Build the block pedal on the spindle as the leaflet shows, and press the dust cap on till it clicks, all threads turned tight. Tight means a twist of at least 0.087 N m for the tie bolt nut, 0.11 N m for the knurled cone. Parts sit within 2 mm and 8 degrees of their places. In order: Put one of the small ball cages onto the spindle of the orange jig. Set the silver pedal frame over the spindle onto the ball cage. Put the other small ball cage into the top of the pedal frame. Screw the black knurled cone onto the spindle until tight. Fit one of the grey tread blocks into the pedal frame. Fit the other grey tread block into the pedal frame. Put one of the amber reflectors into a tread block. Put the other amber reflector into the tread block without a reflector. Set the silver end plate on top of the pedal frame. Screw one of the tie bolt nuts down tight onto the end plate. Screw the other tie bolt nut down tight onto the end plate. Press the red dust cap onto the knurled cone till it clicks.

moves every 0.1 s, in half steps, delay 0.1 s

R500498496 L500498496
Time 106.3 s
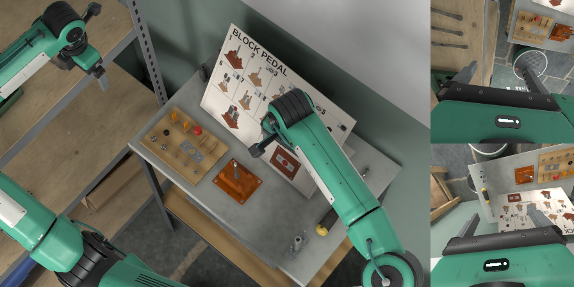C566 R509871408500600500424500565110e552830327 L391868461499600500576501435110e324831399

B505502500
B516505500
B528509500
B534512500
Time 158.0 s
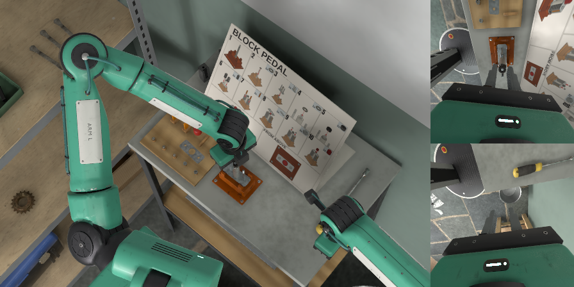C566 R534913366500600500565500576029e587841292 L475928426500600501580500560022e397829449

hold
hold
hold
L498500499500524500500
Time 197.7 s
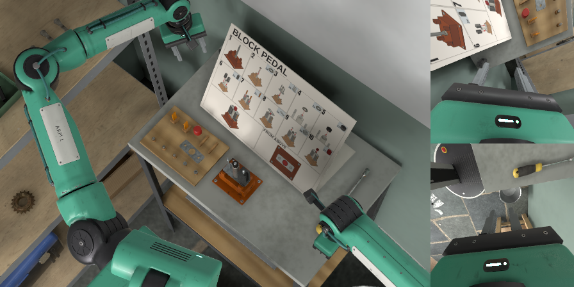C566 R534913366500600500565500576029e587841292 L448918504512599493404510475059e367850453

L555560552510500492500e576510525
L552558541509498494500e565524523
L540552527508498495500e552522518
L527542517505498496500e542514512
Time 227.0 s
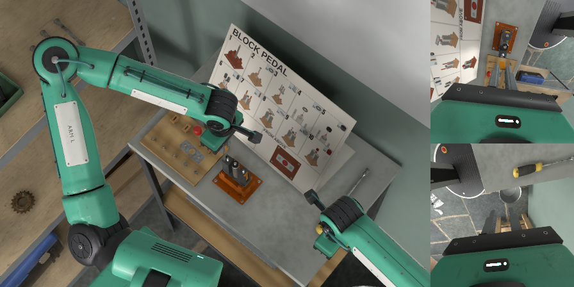C566 R534913366500600500565500576029e587841292 L469913431498600502438500421013e384831448

L499508497
hold
hold
hold
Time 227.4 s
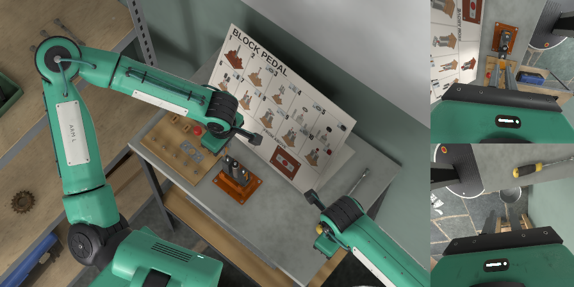C566 R534913366500600500565500576029e587841292 L469915431498600502438500421013e384831449

hold
hold
L497500501
hold
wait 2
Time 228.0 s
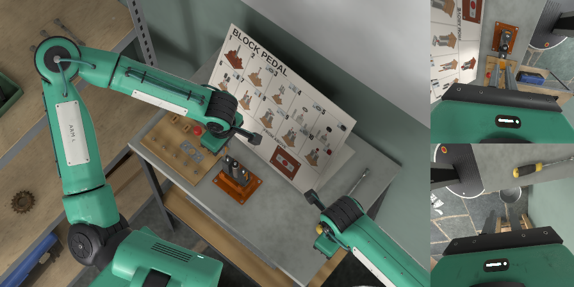C566 R534913366500600500565500576029e587841292 L469916431498600502438500421013e384831449

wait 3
L499506497499500497500
L499514497496502495500
L498522499494502494500
L498524499496502495500
L498522499
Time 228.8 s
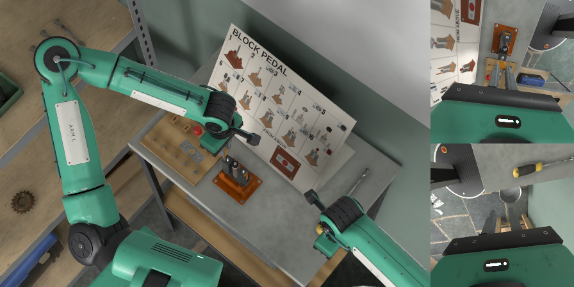C566 R534913366500600500565500576029e587841292 L469919431501600499437500422013e383834450

L499518497
L499512497
L499508497
hold
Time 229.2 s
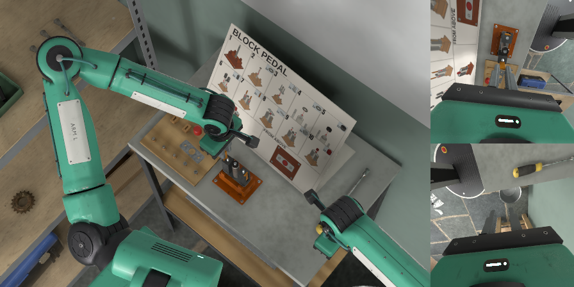C566 R534913366500600500565500576029e587841292 L469923431501600499437500422013e383835451

L498500499
hold
hold
L499510497
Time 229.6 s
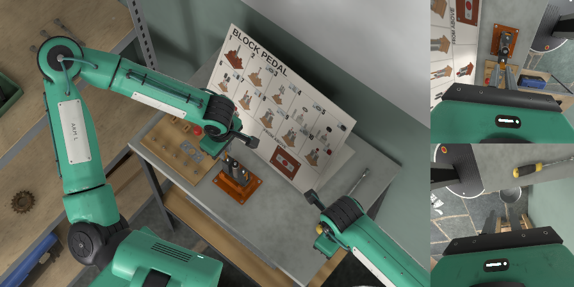C566 R534913366500600500565500576029e587841292 L469924431501600499437500422013e383836451

L499522497
L498528499
L498528499
L499522497
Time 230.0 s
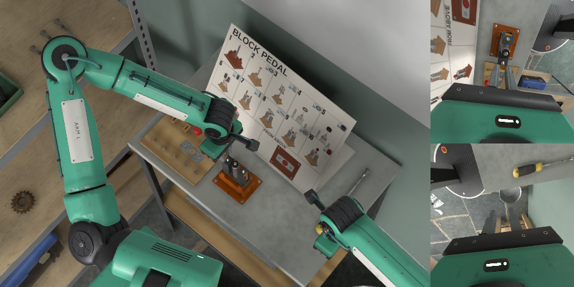C566 R534913366500600500565500576029e587841292 L469929431501600498437500422013e385837452

L498516496
L499508497
hold
hold
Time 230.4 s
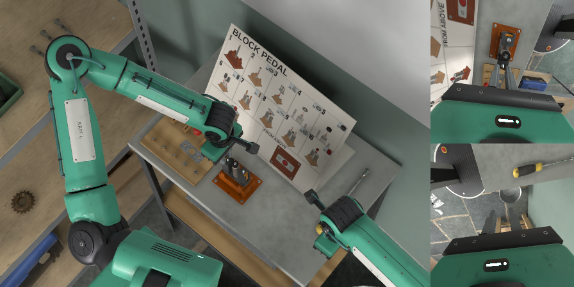C566 R534913366500600500565500576029e587841292 L469932431501600499437500422013e386838453

L498498499498500499510
L498498499498500499508
hold
hold
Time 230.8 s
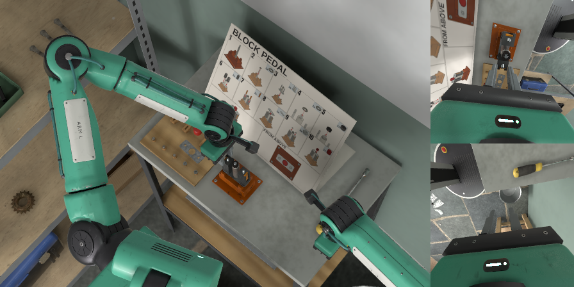C566 R534913366500600500565500576029e587841292 L469932431502600498437499422021e386838453

L499496497
L499486497e497502501
L499476497e494498499
L498464499e491492495
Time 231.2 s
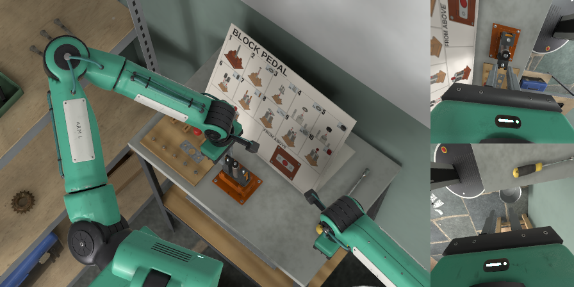C566 R534913366500600500565500576029e587841292 L469930431502600498437499422021e385838453

L498458499
L498466499
L495480501502500501518
L490492505
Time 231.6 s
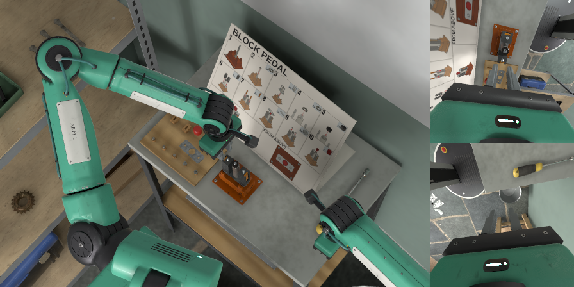C566 R534913366500600500565500576029e587841292 L469923431502600498437500422021e383836451

L482502510500502500500
L466516521500504500500
L451530531502504501500
L441544536502506501500
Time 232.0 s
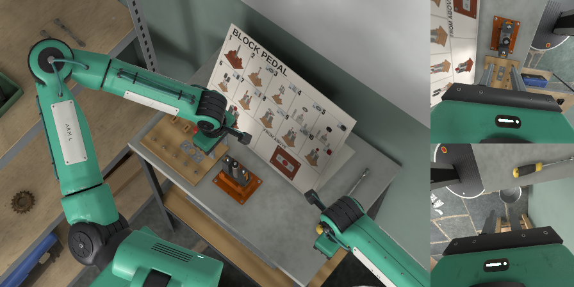C566 R534913366500600500565500576029e587841292 L463925435502600498435500424039e377838451

L437556542503506499500e439552500
L437562542503506502500e443556501
L438560540503506502500e451550496
L443554536502506501500
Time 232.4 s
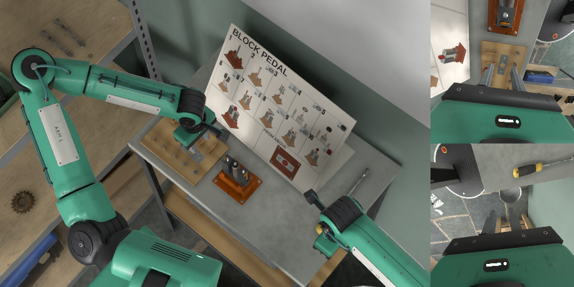C566 R534913366500600500565500576029e587841292 L450938445501600499432500427039e364849451

L452548529502504501500
L467544520502504501500
L482538510e501508503
L493528503502500501500e513492506
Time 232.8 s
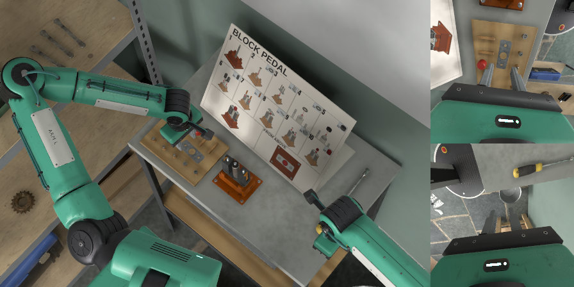C566 R534913366500600500565500576029e587841292 L441949451501600500429500429039e355857449

L498516499e517486506
L499506497e514490504
hold
hold
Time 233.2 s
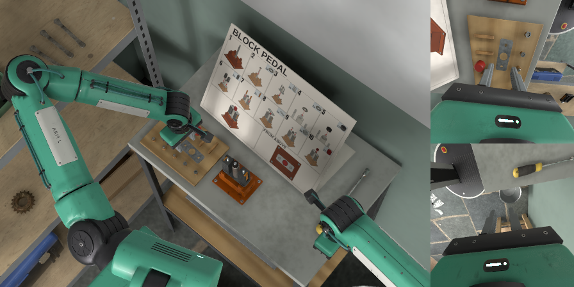C566 R534913366500600500565500576029e587841292 L441952451500600501429501429039e357855450

hold
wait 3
L499508497
L501518498500502500500
L501522498
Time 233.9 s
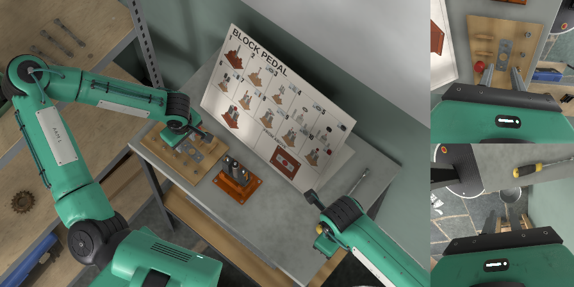C566 R534913366500600500565500576029e587841292 L440954451500600500429500429039e358855450

L501520498e521490508
L499516497e522484506
L501508498e519486504
Le512492503
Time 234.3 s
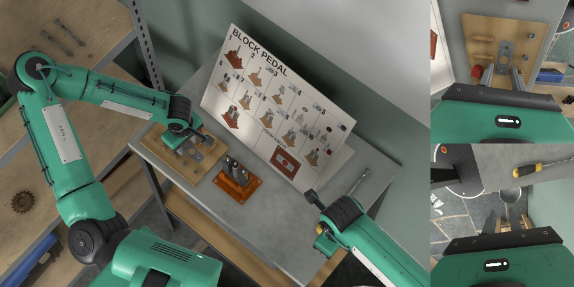C566 R534913366500600500565500576029e587841292 L441958451500600500429500430039e362854451

hold
hold
hold
L499498497500500500461
hold
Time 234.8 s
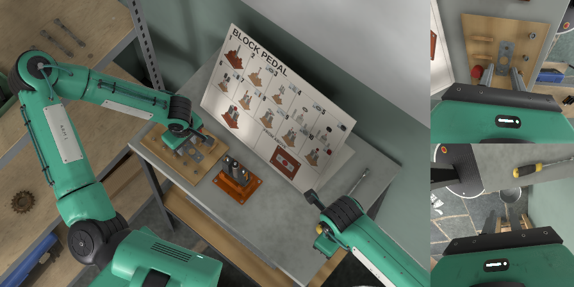C566 R534913366500600500565500576029e587841292 L441959451500600500429500430039e363853452

hold
hold
L499492497
L499478497
L502458497
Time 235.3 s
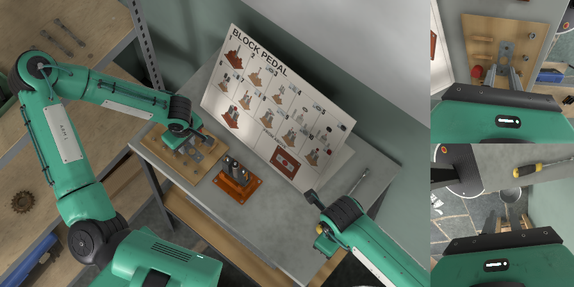C566 R534913366500600500565500576029e587841292 L441958451500600500429500430028e362853451

L510434492
L522420483502498501500
L539416470502496501500
L548422464500496500500
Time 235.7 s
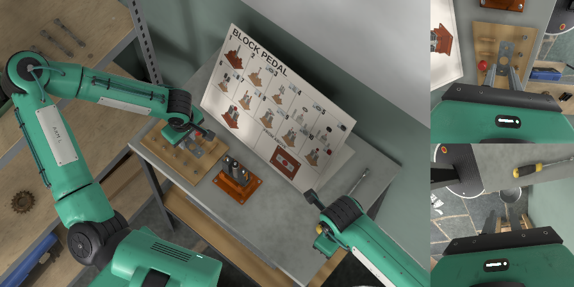C566 R534913366500600500565500576029e587841292 L443945450500600501429501429028e360848449

L547430465
L539442470498498499500
L528456477500498500500
L519470484500498500500
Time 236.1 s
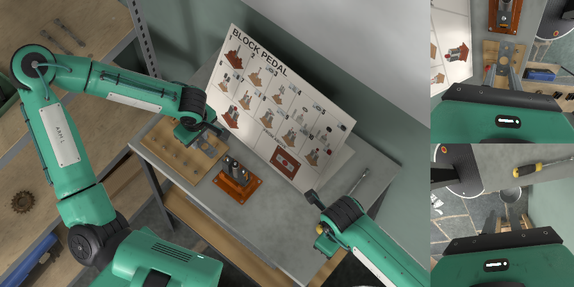C566 R534913366500600500565500576029e587841292 L453930443500600501431501428028e368838447

L511480490
L511484490
L519482484500498500500
L524482480e530488504
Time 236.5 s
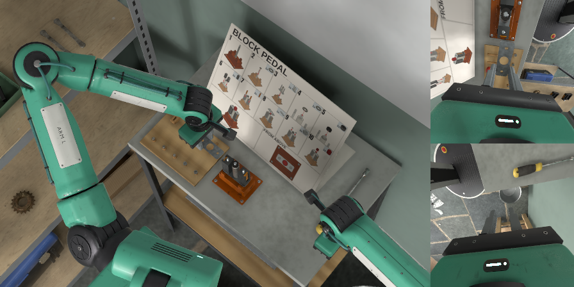C566 R534913366500600500565500576029e587841292 L456925440500600501432501427028e371834447

L523486481
L518490485500498500500
L514492488
L523492481
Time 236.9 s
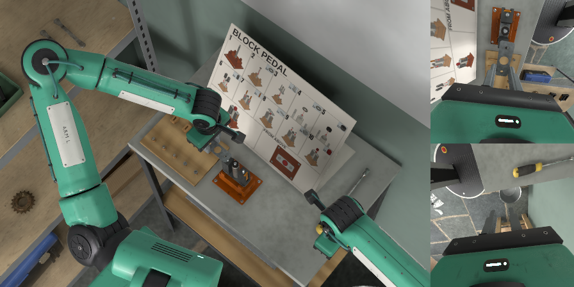C566 R534913366500600500565500576029e587841292 L461923436500600501433501426028e377831447

L539490470498498499500
L549490462
L546492462500498500500e559490503
L533498473e540508510
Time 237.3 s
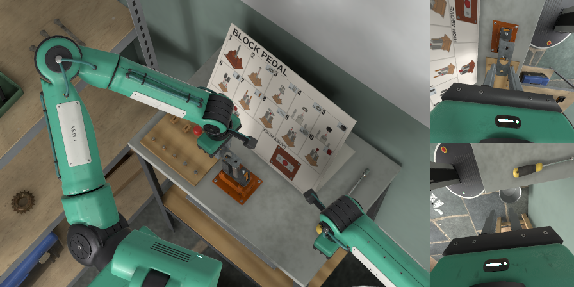C566 R534913366500600500565500576029e587841292 L469921431500600501434500425028e386827447

L515506486e521520515
L503508495e509518512
L498504499
hold
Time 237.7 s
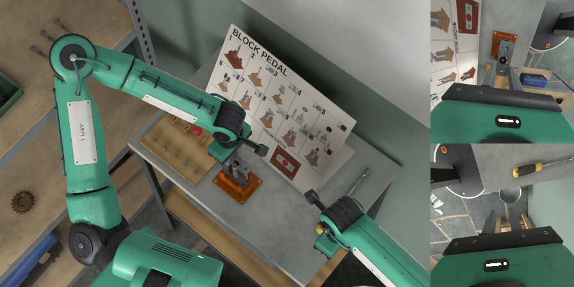C566 R534913366500600500565500576029e587841292 L474922427499600501434500425028e392829449

hold
hold
hold
hold
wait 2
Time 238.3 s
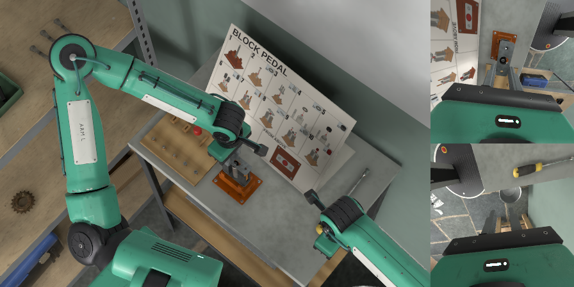C566 R534913366500600500565500576029e587841292 L473922427500600501434500425028e392829449

hold
L495502501500498500500
L491506504
L490506505
L492506505
L495508501
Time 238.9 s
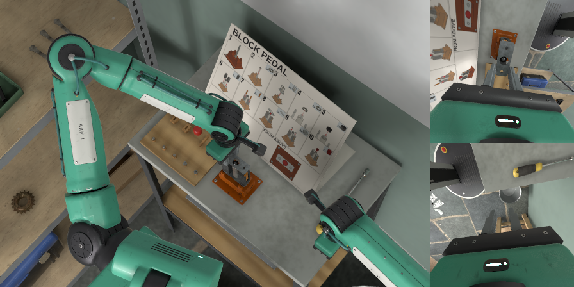C566 R534913366500600500565500576029e587841292 L472923429500600501435500424028e390830449

L496512500
L498514499
L499514497
L499512497
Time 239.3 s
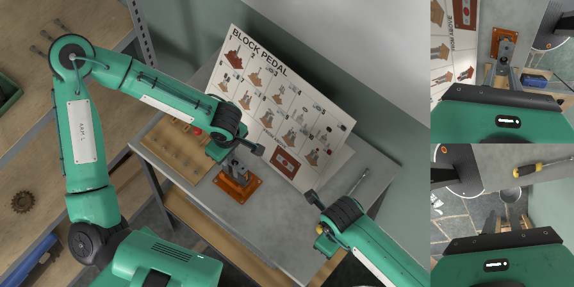C566 R534913366500600500565500576029e587841292 L472926429499600501435500424028e391831450

L499514497
L498512499
L498510499
L498506499
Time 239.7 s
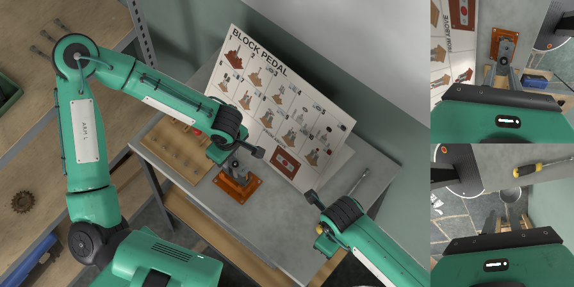C566 R534913366500600500565500576029e587841292 L472929429499600501435500424028e392832451

hold
hold
hold
L498502499
L498508499
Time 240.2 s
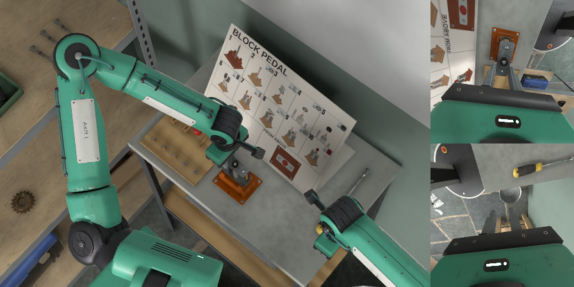C566 R534913366500600500565500576029e587841292 L472930429500600501435500424028e392833451

L498510499
L499508497
hold
hold
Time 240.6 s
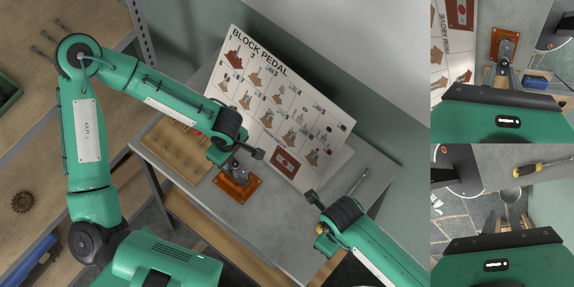C566 R534913366500600500565500576029e587841292 L472932429500600501435500424028e393833451

L498502499
hold
L498502499500500500510
L498502499500500500508
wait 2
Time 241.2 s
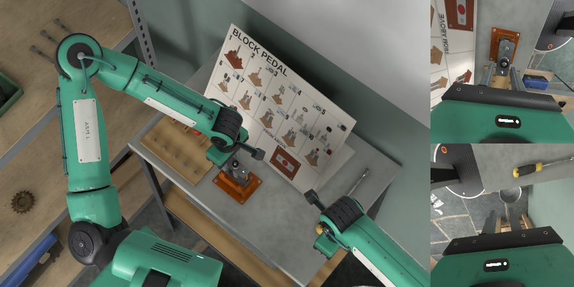C566 R534913366500600500565500576029e587841292 L472933429500600501435500424036e393833451

L499496497
L499486497
L498472499
L494454499501494498500
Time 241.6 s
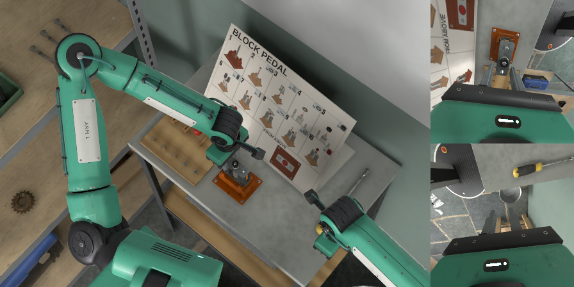C566 R534913366500600500565500576029e587841292 L472931429500600501435500424036e393833451

L488446500501486498483
L479464499500476500500
L474486501499468502500e472502497
L477498500499472502500e479506499
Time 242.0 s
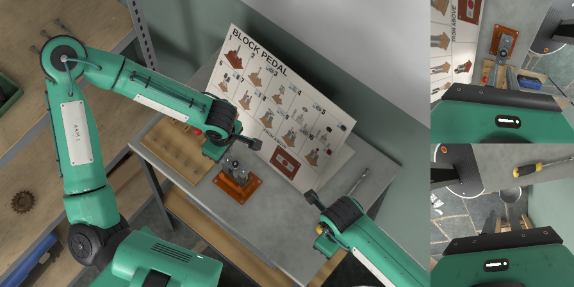C566 R534913366500600500565500576029e587841292 L469922429500600501446501416019e387829448

L484502500500480500500
L481504500500474500500
L472508500500464500500
L469510500500460500500
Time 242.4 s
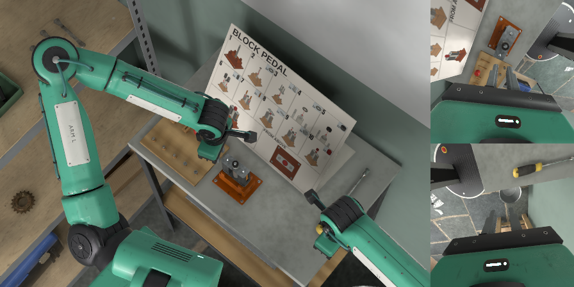C566 R534913366500600500565500576029e587841292 L464923430500600501465501407019e382830448

L471510501500464500500
L479508499500474500500
L488506500500482500500
L487514499500472500500
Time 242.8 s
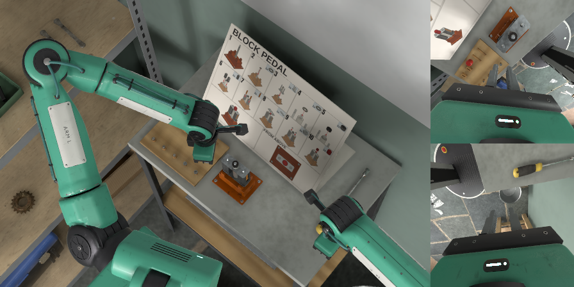C566 R534913366500600500565500576029e587841291 L459926430500600501488501401019e377830447

L478526498500454500500
L469542500500432500500e492512505
L464556502500416500500e495518509
L464562502500414500500e501518510
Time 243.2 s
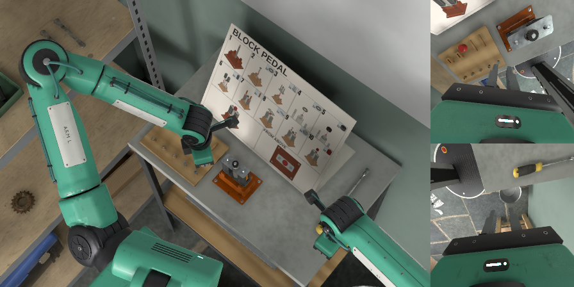C566 R534913366500600500565500576029e587841292 L454933431500600501529501404019e375832447

L469558500500420500500e504518512
L478550498500442500500
L487542499500466500500
L492530498500482500500
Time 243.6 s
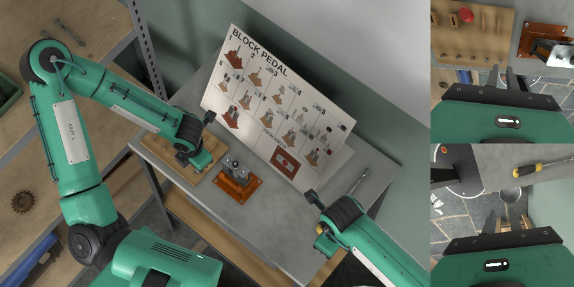C566 R534913366500600500565500576029e587841292 L448946431500600501573500431019e375835449

L497518498
L499508497
hold
hold
